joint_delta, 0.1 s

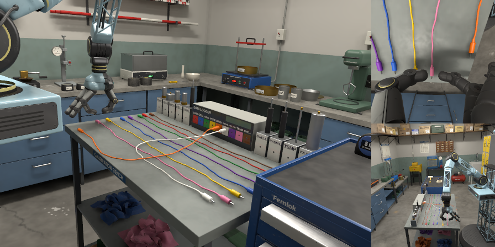R joints -6 49 38 108 -44 40 -100, 572 358 901, -3 0 -100, -99 17 3, 22, tips 0 -24 158, 30 124 157, 0 22 160, -30 122 159. Torso joints 575. Base. Camera -106 -686 1242, 74 61 -29, 65 -76 6

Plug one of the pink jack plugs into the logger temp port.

R487524480500478473507501t500500500i500500500m500499500r500503497 B500500500
